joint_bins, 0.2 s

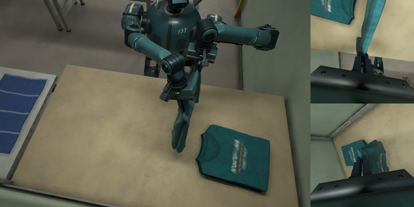R joints 119 -15 -91 29 -69 81 56, 579 137 1214, 34 36 -87, -8 -91 -41, 6. L joints 133 39 -91 99 -53 111 62, 362 163 1213, 1 4 -100, -7 -100 -4, 7. Torso joints 365. Base. Camera 952 93 1934, -47 -9 -88, -21 98 1

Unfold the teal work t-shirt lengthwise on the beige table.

128 128 128 128 128 128 128 0 128 128 128 128 128 128 128 0 128 127 111 128
